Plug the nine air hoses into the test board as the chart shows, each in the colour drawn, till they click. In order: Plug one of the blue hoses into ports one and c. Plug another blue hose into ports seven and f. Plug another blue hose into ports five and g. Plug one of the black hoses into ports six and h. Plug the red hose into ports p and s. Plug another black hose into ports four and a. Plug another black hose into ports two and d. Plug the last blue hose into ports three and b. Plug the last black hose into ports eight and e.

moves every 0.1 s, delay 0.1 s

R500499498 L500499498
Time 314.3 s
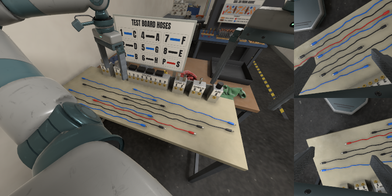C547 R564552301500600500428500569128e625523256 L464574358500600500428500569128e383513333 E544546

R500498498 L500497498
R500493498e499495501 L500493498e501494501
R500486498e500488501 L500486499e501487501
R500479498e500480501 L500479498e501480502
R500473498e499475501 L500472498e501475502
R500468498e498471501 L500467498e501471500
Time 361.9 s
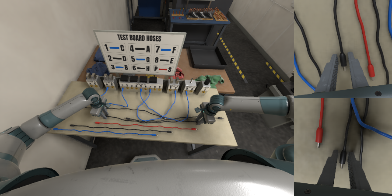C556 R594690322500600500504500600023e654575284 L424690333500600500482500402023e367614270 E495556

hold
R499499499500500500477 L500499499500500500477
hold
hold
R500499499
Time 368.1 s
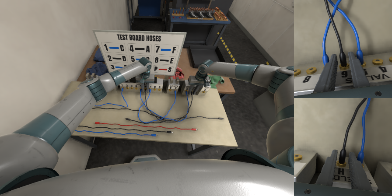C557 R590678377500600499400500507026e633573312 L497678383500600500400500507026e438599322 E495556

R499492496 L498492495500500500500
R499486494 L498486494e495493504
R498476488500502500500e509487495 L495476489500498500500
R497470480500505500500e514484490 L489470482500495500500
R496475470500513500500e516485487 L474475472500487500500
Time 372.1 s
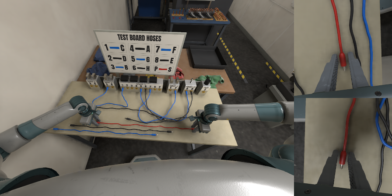C556 R583690308500600500507500600023e652581284 L412690320500600500493500400023e356608257 E495556

R500499499500500500477 L499499499500499500477
hold
hold
hold
hold
hold
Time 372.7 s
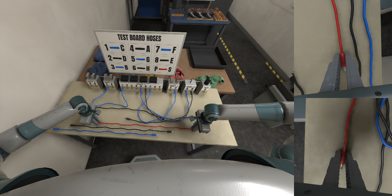C556 R583690308500600500507500600012e652581284 L412690320500600500494500400012e356608257 E495556

hold
hold
R501500500 L501500499
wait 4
R500493499 L500493500
R500486501 L500485501
R500474509e503485504 L501473510
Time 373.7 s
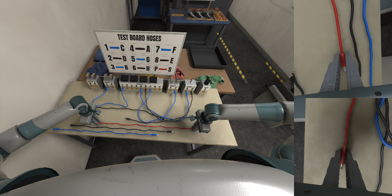C556 R583689309500600500507500600012e653580284 L412689320500600500494500400012e356608257 E495556

R502466520500499500500 L503465520500501500500
R505464537500496500500 L511465538500504500500
R508468551500493500500 L520468552500507499500
R512471559500488499500 L533472558501512499500e531502557
R514473559500485500500 L542472557501515499500e536500559
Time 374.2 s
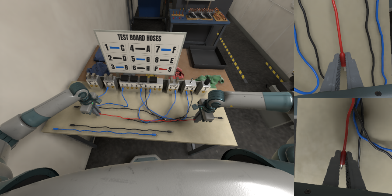C556 R585676323500600500502500600012e654573287 L417676334501600500489500401012e359606268 E495556

R515473556501482500500 L549473553502518499500e540498559
R516473553501481500500 L552472550502520499500e543496557
R516473551501479499500 L554473548502521499500e545493555
R517473549501478499500 L556473547502522498500e547490553
R517476544501476499500 L560477541502523498500e549489549
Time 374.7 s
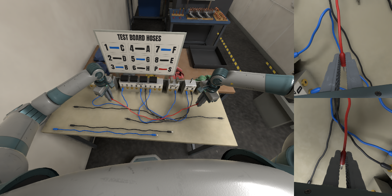C557 R592664347500600500473500596012e651567293 L438664357502600501461502408012e376605292 E495556

R518480535500474500500 L566480532503526497500
R519487520500472500500 L571487517503528497500
R520492508501470500500 L575492505503530497500
R520497500501468499500 L577496496503532497500
R520498498501468499500 L578498493503532497500
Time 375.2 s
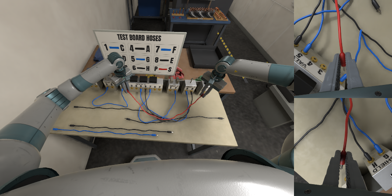C557 R600658358500600500437500577012e650563295 L468658367507600502427506432012e397602310 E495556

R519499497500468499500 L577499493503532497500e553495523
R519499498500468500500 L577500495502532497500
R519502501499468500500 L576502497502532497500
R519508506500469500500 L575507501502531497500
R518519514500471499500 L570519509502528497500
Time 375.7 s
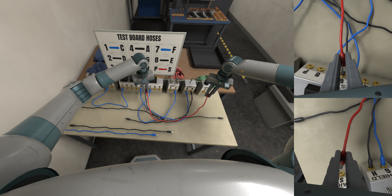C557 R609659358500600500408500538012e652562291 L502659366511599500404511475012e420600320 E495556

R516530521500475499500e487511518 L561530517502525498500
R512539524500481499500e482515524 L546539521502518498500
R508540524501487500500 L530540522503512498500
R504533517 L514534517502506499500
R501522510 L505524511
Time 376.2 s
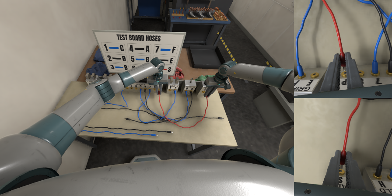C557 R614674367499600499400500508012e647567297 L525673373513599498401514506012e447600321 E495556

R499511504 L500512504
L498505500
hold
hold
hold
hold
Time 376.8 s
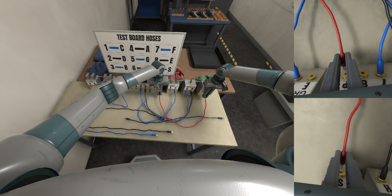C557 R615678370500600500400500507012e645570300 L526678376513599499401513507012e452601321 E495556

hold
R498497499 L498498498
hold
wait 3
R499498501 L499498501
R499498503 L498498504
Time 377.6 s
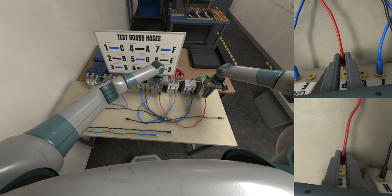C557 R615678370500600500400500507012e645570300 L525678376513599499401513507012e452601321 E495556

R499498507 L498498507
R499498509 L499499510
R499498511 L500499511
R500499511 L500498511
R500498513 L499498512
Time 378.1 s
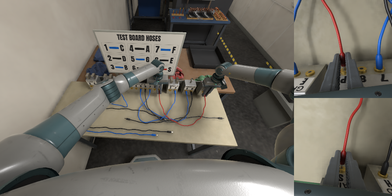C557 R615678373500600499400500507012e643571302 L526678379513599498401514507012e455599321 E495556

R500498512 L499499511
R500498511 L499499510
hold
L499499506
hold
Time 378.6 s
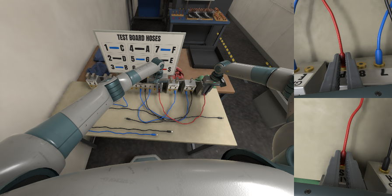C556 R615678376500600498400500507012e640572306 L526678383513599497401514507012e460597323 E495556

hold
R499499502 L499499502
R499499499502500500514 L499499499502500499514
hold
L498499498
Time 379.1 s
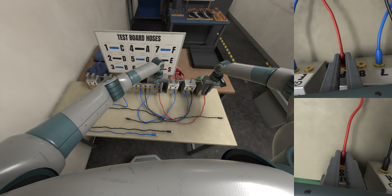C556 R615678376500600499400500507024e641572306 L526678382513599498401514507020e459597322 E495556

R499498496
R499496495 L498496495
R499491495 L499492495
R499486494 L497486493500499500500
R499476489500502499500 L492476489500497500500e480496505
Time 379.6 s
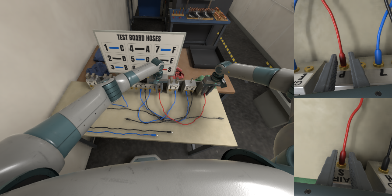C557 R615677375500600500400500507026e642571303 L525677381514599499401514507026e456598322 E495556

R501469482500506499500 L486470482500494501500e469497505
R504474476500514500500 L476475475499486501500e460504502
R508485472500522500534 L468486468498478501534e456512496
R511495469499528500500 L462495465497472502500e454519489
R512498469499530500500 L459499464497470502500e456521486
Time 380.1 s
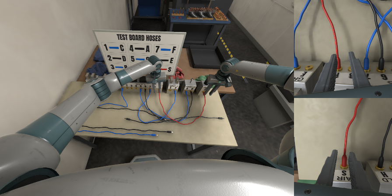C557 R616668368500600500402500521028e648565296 L519668373513599501401513492040e441599322 E495556

R512499468500531501500 L458500464497468502500e458521483
R513499468500532501500 L457500463497468502500
R512499468500532500500 L457500463497468502500
R512499468500532500500 L457500462497468503500
R512499468500532500500 L457500463497468503500
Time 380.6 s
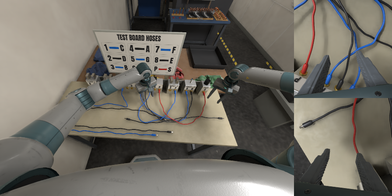C557 R622668354500600500423500564060e655563284 L501668358509600503415510448060e421609314 E495556

R513499468500532500500 L458500463497468503500
R513499469500532500500 L457501463497468503500
R512500469500531500500 L457502463497468503500e465509478
R512503469500531501500 L457505463497468503500e462503479
R512507469499531501500 L458508464497469502500e464504477
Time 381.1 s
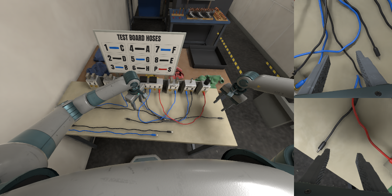C557 R628668341500600500462500592060e661561273 L483668343504600503449504414060e405617303 E495556

R511511471499529500500 L462512466498471502500e470510473
R509513475500524500500 L468513471498475502500
R507511481500518500500 L477511479498482502500
R504508488500512500500 L484508486499489501500
R502503494 L492504492499494501500
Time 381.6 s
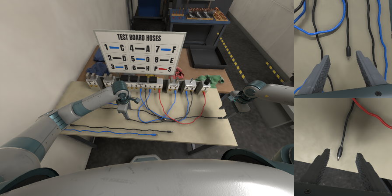C556 R633673330500600500501500600060e664559265 L468672330501600501488501401060e392620292 E495556

R500501497
hold
hold
L499499499
R500499499500500500463 L499499499501501500463
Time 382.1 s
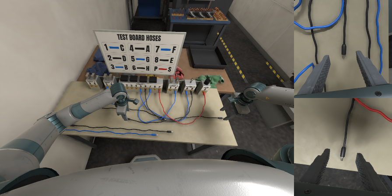C556 R634674328500600500507500600060e664559264 L466674328500600500494500400060e391621290 E495556

R503504499 L499499499501504500500
R505512500500501500500 L500501498500507500500
R505525500 L501509497500511499500
R504535500e494511517 L502518496500514499500
R501536499 L502530496500512500500
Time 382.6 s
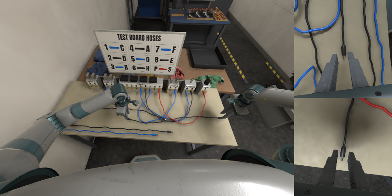C556 R636680329500600499508501600023e663560266 L466675327500600500484500401023e391621291 E495556

R500529499 L501537498500507500500
R499517499 L500535498500503500500
L499525498
L499513498
R499499499
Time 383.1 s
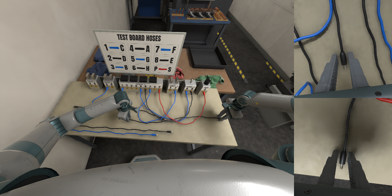C556 R636690329500600499508501600023e661565271 L467689327500600500475500403023e392624287 E495556

hold
hold
R499499500501500500477 L499499500500500500477
hold
L499499499
hold
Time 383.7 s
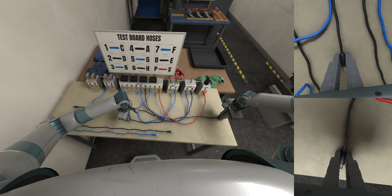C556 R636690329500600500508500600012e661565271 L467690327500600500475500403012e392625287 E495556

hold
hold
hold
R499492498 L499494499
R499485499 L499486500
R497471500 L498471501e496488511
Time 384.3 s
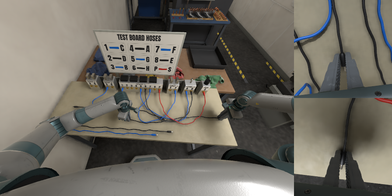C556 R636689329500600500508500600012e661564271 L467689327500600500475500403012e392625286 E495556

R492458502500498500500 L496458503500502500500
R482447505499495500500 L490447509500505500500
R469442509499491500500 L483442512500508500500
R455445512499488500500 L475445517500511500500e478460523
R444452514500485500500 L469453519500513500500e472453521
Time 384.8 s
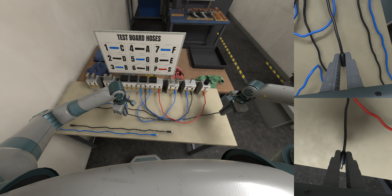C556 R629670331500600500501500600012e663559266 L463669330500600501469501405012e388617292 E495556

R436466515500482500500 L465466521499516500500e471456514
R431479516500480500500 L463478522499517500500e474466504
R427490517500479500500 L461489523499518500500e476475497
R426495517500479500500 L460496524500518500500e478479495
R425498517500479500500 L460499524500518500500
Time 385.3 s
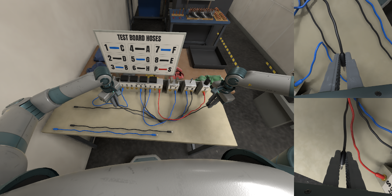C556 R600658339500600500473500596012e658561280 L448658340500600500447500415012e377601297 E495556

R425498518500479501500e462515560 L460499523501518500500
R425499517500479501500e457513560 L460499523501519500500
R426499517500479501500e452512559 L460499523501519500500
R426499517500479500500e448512557 L459499523501519500500
R426498518501479500500e446511553 L460499524500518500500
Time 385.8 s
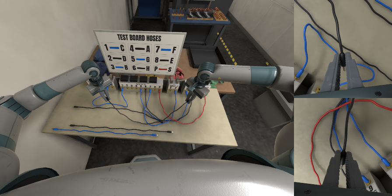C557 R568658347500600500443500583012e642567305 L431658351500600500425500434012e368593294 E495556

R425498518501479500500e441509551 L460498524500518500500
R426498517501479501500 L461499524500518500500
R426499517500479501500 L460499523501519500500
R426499516500479501500 L461498522501519500500e497495499
R426499514501479500500 L460498518501519501500
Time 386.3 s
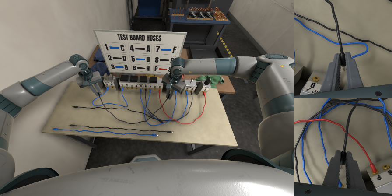C557 R536658355500600499420500560012e617571326 L414658361501600499410500457012e364587292 E495556

R426499512501478500500 L460499514501518501500
R425499509501478501500 L459499509501518501500
R425500508501479501500 L460500507500519500500
R427504512501479501500 L461504511500519500500
R431511519501480501500 L463511517500518501500
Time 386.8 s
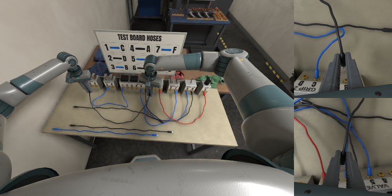C557 R503658360500600499405500531012e587573339 L396658367501600500401501485012e361584289 E495556

R440523529501482501500 L468523527501515501500
R451533536501485501500 L475532534501513501500
R468538537501490500500 L484538535501509501500
R482538533501494501500 L492537532501506501500
R494530524502497501500 L498529522
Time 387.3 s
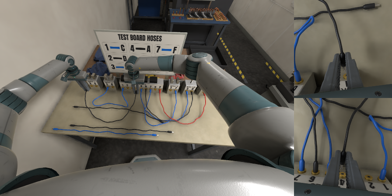C557 R480670373500600499400500508012e558579341 L384670380501600499400501505012e368586296 E495556

R501522514 L501520513
R503511507502500500500 L502510505
hold
hold
hold
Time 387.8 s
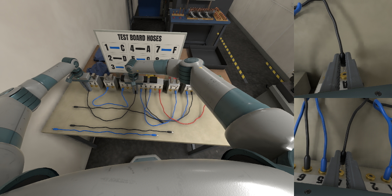C557 R479678379500600500400500506012e550584339 L383678385500600500400500507012e376590301 E495556

hold
hold
R503499499 L503498499
R504499498 L504497500
hold
hold
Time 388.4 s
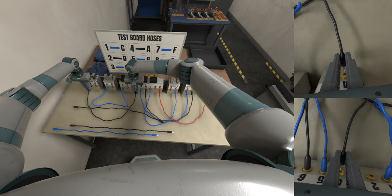C557 R479678379500600500400500507012e551584339 L384678385500600500400500507012e376590302 E495556

hold
R501499499
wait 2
R501499501 L502499499
R501499503 L502499501
R501499506 L502499505
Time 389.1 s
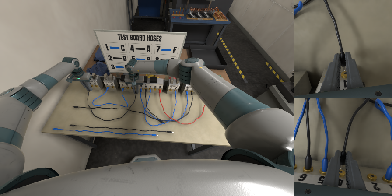C557 R480678379500600500400500507012e551584339 L384678385500600500400500507012e377590302 E495556

R501498509 L502498509
R502498511 L502498512
R502498512 L502498512
R502499512 L502498512
R502499512 L502498511
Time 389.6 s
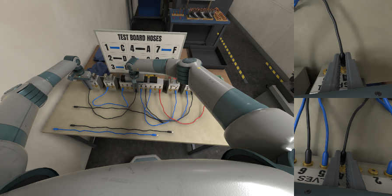C557 R480678383500600499400500507012e548584339 L384678390501600499400501507012e381590306 E495556

R502499511 L502498510
hold
hold
hold
R501499502 L502498502
R501499499501500500514 L502499499502500500515
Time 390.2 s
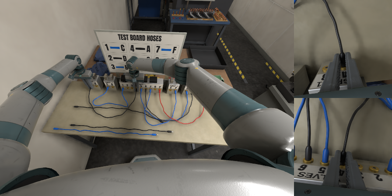C556 R480678386500600499400500507012e546584339 L384678392500600499400501507012e385589311 E495556

L502499499501500500514
R501499498
hold
R502496496 L501495496
R501492495 L501491494
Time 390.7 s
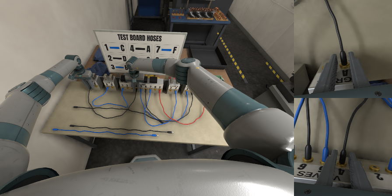C557 R480678384500600499400500507026e547584338 L385678391501600499400501507026e384589307 E495556

R501486493 L500485493
R503477487501502500500 L499476487501498500500e480490490
R508470479501505500500 L498469480501495500500
R519475467501513499500 L496474468500487500500
R529485457501521499534 L495485458499479500534
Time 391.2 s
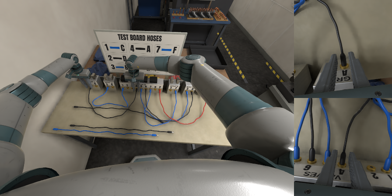C557 R481672380500600501400500509026e553580340 L384671387500600500400500504026e376587303 E495556

R538495449501528498500 L492495451499472500500
R542498446501531498500 L492498449500469499500
R544500444501532498500 L491499447500468499500
R544500443501532498500 L490499447500468499500e470498459
R544500443501533498500 L490499447499468499500
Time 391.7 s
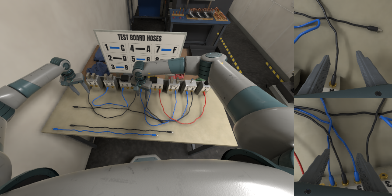C557 R495668360503600503411501546060e574579340 L380668368500600501406500466060e360587285 E495556

R544500443501533497500 L490499447499467499500
R544500443500533497500 L491499447499467499500
R544501443500532497500 L491499447499468499500
R544501443501532497500 L491500448499468500500
R544501443501532497500 L491501448500468500500
